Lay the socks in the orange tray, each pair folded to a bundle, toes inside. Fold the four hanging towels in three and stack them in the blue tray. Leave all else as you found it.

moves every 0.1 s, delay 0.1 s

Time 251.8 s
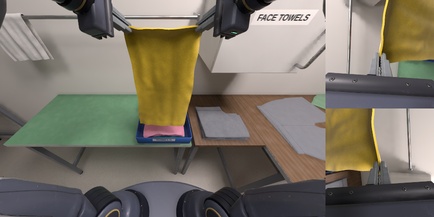C544 R531512354465551579500416554002e585534258 L481512353535551579500584445003e427534258 E500545

R502501516497501499500 L502501517497500500500
R502502516496501499500 L502502517497500500500
R501502515496501500500 L501502516497499501500
R501503514497501500500 L501502514496499501500
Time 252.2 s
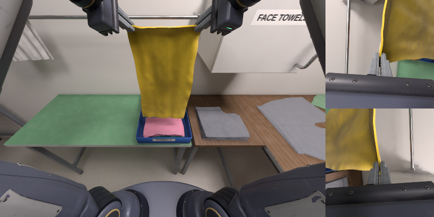C544 R532513361466555576500419559002e582533266 L481513361534555576500581442003e430533265 E500545

R502503513497501500500 L502503513496499500500
R502503513497500499500 L501503513497500500500
R501503512496500499500 L500503513497500501500
R500504512496501499500 L500504512497499501500
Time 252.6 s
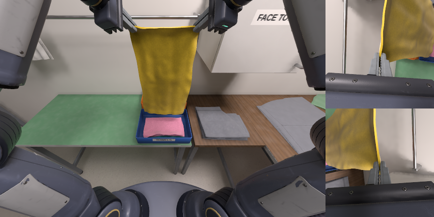C544 R533514367467559574500422562002e579533272 L482514367533559574500578438003e434533273 E500545

R500505512497501500500 L501505512497499500500
R500507512497500500500 L500507511497500500500
R501511511497500500500 L500511511496500500500
R500514511497500500500 L500513510497500500500
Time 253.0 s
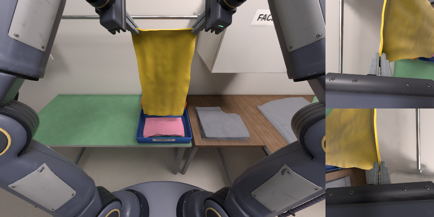C544 R533517373467563571500425566002e576534279 L482517373532562571500575434003e437534279 E500545

R500514508497500500500 L500515508497500500500
R500514506497500500500 L500514506497500500500
R500513503497500500500 L500513503497500500500
R500512501 L499512501498500500500
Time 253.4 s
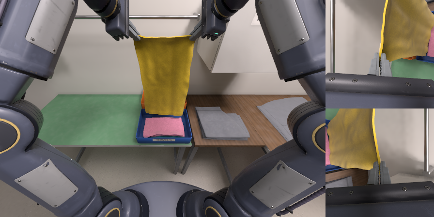C544 R533524376468566568500428569002e576535281 L482523376532566568500572431003e437534281 E500545

R500511499499500500500 L499511499
R500510498499500500500 L500510499499500500500
R500506499 L500507499
R500502499
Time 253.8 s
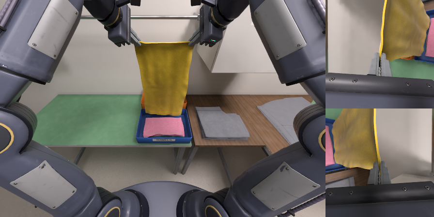C544 R533528377468567567500429571002e578535279 L482528377532567567500571429003e436534280 E500545

R500500499
hold
hold
hold
